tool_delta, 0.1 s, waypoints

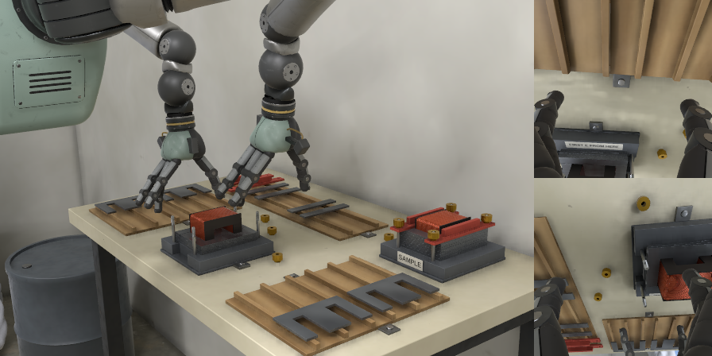R 0 362 1223, -9 99 13, -83 0 -56, 126, tips 0 -74 145, 23 101 131, 0 72 147, -23 101 131. L -177 421 1383, 6 99 -9, 83 0 56, 126, tips 0 74 145, 23 -103 129, 0 -72 147, -23 -102 129. Base. Camera 470, -1 27 96, 100 3 0

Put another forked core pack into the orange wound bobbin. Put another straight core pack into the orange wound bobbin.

R473422504500501500500t500500500i500502498m500500500r500502498 L566527493499497500500t500501500i500500500m500500500r500500500 B500500500
